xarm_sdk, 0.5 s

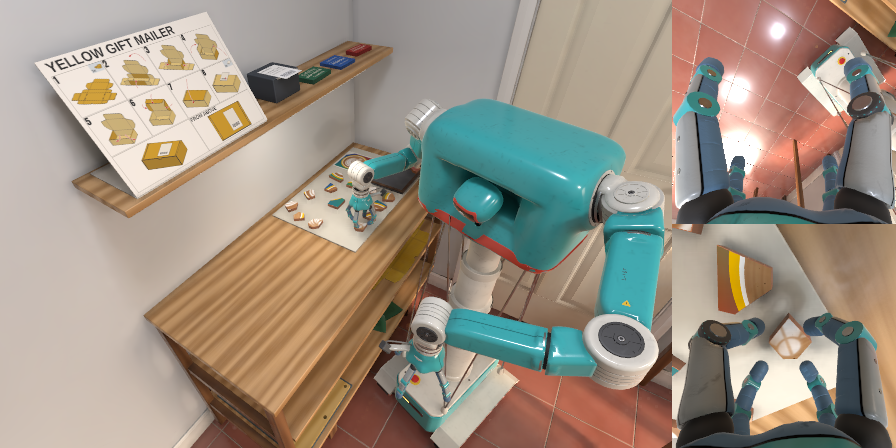R 132 -433 864, 0 -1 -100, 91 42 -1, 51, tips 0 -33 123, 33 0 123, 0 32 123, -32 0 123. L 462 139 952, 0 0 -100, 0 -100 0, 126, tips 0 73 123, 73 0 123, 0 -73 123, -73 0 123. Base. Camera 851 364 1797, -45 -60 -66, -77 63 -5
right.set_servo_cartesian([132.0, -432.8, 864.1, -179.4, 0.6, 114.8])
right.set_gripper_position(347)
right.move_thumb(0.0, -32.5, 123.1)
right.move_index(32.6, 0.0, 122.7)
right.move_middle(0.0, 32.3, 123.0)
right.move_ring(-32.3, 0.0, 122.9)
left.set_servo_cartesian([461.9, 138.8, 951.9, -180.0, 0.1, 0.0])
left.set_gripper_position(850)
left.move_thumb(0.0, 72.7, 123.1)
left.move_index(72.8, 0.0, 123.1)
left.move_middle(0.0, -72.8, 123.1)
left.move_ring(-72.8, 0.0, 123.1)
base.move(0.0, 0.0, 0.0)

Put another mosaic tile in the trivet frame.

right.set_servo_cartesian([140.5, -428.1, 859.0, -179.9, 0.4, 116.8])
right.set_gripper_position(350)
right.move_thumb(0.0, -32.4, 123.1)
right.move_index(32.7, 0.0, 122.6)
right.move_middle(0.0, 32.7, 122.4)
right.move_ring(-32.4, 0.0, 122.9)
left.set_servo_cartesian([461.8, 139.1, 951.9, -180.0, 0.1, 0.0])
